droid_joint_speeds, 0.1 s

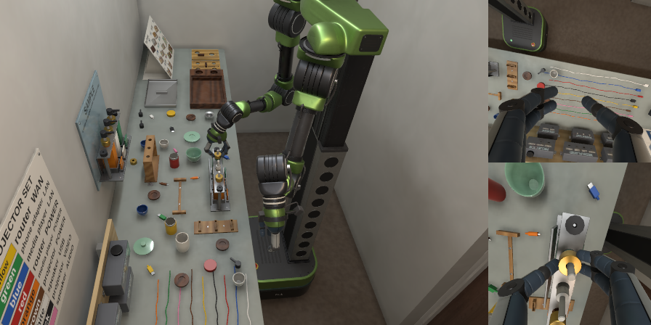R joints -37 -14 117 -15 -69 -156, 368 -30 164, -5 -1 -100, -97 -24 5, 24, tips 0 -22 144, 12 18 145, -12 19 146. L joints 60 18 128 -23 -110 -160, 266 617 415, 0 0 -100, -9 100 0, 36, tips 0 27 145, 12 -26 147, -12 -26 147. Torso joints 829. Base. Camera 465 1187 1288, -13 -71 -69, -99 12 7

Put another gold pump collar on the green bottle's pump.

[-0.16, 0.25, -0.23, -0.71, -1.04, 1.77, 0.93, 0.000, 0.000, 0.000, 0.000, 0.000, 0.000, 0.000, 0.000, 0.000, 0.01, 0.00, 0.00, 0.01, 0.00, 0.00, 0.72, 0.000, 0.000, 0.000, 0.000, 0.000, 0.000, 0.000, 0.000, 0.000, 0.000, 0.000, 0.000, 0.00]
